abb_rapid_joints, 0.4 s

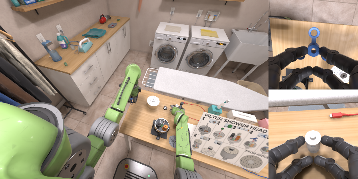R joints -4 -10 29 67 160 46 -91, 633 -177 892, 74 -3 -67, -4 -100 0, 25, tips 18 -20 147, 18 20 146, -18 8 143, -18 -9 143. L joints -5 -17 84 48 63 -152 -108, 493 160 1070, 0 0 -100, 100 5 0, 17, tips 18 16 146, 18 -17 146, -18 -7 143, -18 6 143. Torso joints 838. Base. Camera 106 24 1680, 60 20 -77, 32 -95 0
T_ROB_R: MoveAbsJ [-4.4,-9.7,29.5,67.2,160.3,45.8,-91.2], vmax, fine, tool0;
T_ROB_R: g_MoveTo 24.5;
T_ROB_R: Set_thumb [18.4,-20.1,147.1];
T_ROB_R: Set_index [18.4,20.4,146.5];
T_ROB_R: Set_middle [-18.4,8.1,143.2];
T_ROB_R: Set_ring [-18.4,-8.5,143.0];
T_ROB_L: MoveAbsJ [-5.3,-17.0,83.7,47.5,63.3,-151.8,-108.4], vmax, fine, tool0;
T_ROB_L: g_MoveTo 16.8;
T_ROB_L: Set_thumb [18.4,16.3,146.4];
T_ROB_L: Set_index [18.4,-16.6,146.3];
T_ROB_L: Set_middle [-18.4,-7.0,143.1];
T_ROB_L: Set_ring [-18.4,5.5,143.2];
Set_torso [838.3];
Set_base [0.0,0.0,0.0];

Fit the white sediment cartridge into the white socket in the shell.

T_ROB_R: MoveAbsJ [-4.1,-9.0,30.7,66.5,160.2,50.4,-93.6], vmax, fine, tool0;
T_ROB_R: g_MoveTo 36.0;
T_ROB_R: Set_thumb [18.4,-26.5,146.6];
T_ROB_R: Set_index [18.4,25.6,146.5];
T_ROB_R: Set_middle [-18.4,23.7,146.3];
T_ROB_R: Set_ring [-18.4,-23.7,146.2];
T_ROB_L: g_MoveTo 1.6;
T_ROB_L: Set_thumb [18.4,6.4,142.4];
T_ROB_L: Set_index [18.4,-1.7,140.5];
T_ROB_L: Set_middle [-18.4,-3.2,141.1];
T_ROB_L: Set_ring [-18.4,0.7,141.2];
Set_base [0.0,0.2,0.0];
